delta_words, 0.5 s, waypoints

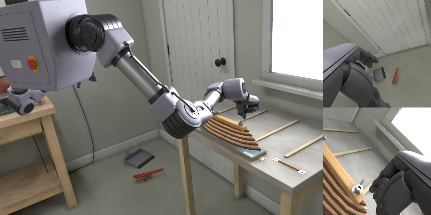R 301 507 1079, 10 99 13, 59 -17 79, 0, tips 21 44 80, 20 47 124, 5 43 75, -11 40 66, -27 38 60. L -472 368 1475, 0 100 1, -52 1 -86, 96, tips 15 12 123, 26 -105 124, 5 -106 125, -16 -106 122, -39 -100 104. Base. Camera 661, -5 36 93, 99 13 0

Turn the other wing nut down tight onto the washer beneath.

R left 20 down 5 away 19 tipaway 0t500500501i500501501m500500500r500500501l500500500 L right 0t500500500l500500500
